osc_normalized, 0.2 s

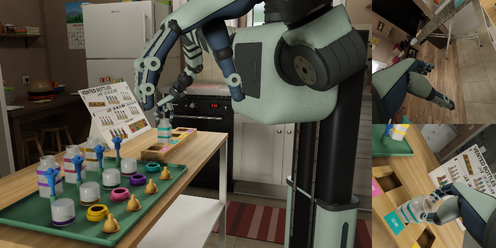R 201 -664 135, -1 0 -100, 93 -36 -1, 36, tips 13 14 105, 20 63 105, 6 62 105, -9 36 47. L 386 407 395, 0 0 -100, -100 0 0, 81, tips 13 10 103, 18 -89 104, 3 -90 105, -11 -90 102. Base. Camera 483 730 442, -26 -94 -23, -96 27 -1

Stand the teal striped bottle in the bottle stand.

[0.000, 0.000, -0.042, 0.000, 0.000, 0.000, 0.47, 0.000, 0.000, 0.000, 0.000, 0.000, 0.000, 0.000, 0.000, 0.000, 0.000, 0.000, 0.000, 0.000, 0.000, 0.000, 0.000, 0.000, 0.000, -1.00, 0.000, 0.000, 0.000, 0.000, 0.000, 0.000, 0.000, 0.000, 0.000, 0.000, 0.000, 0.000, 0.000, 0.000, 0.000]
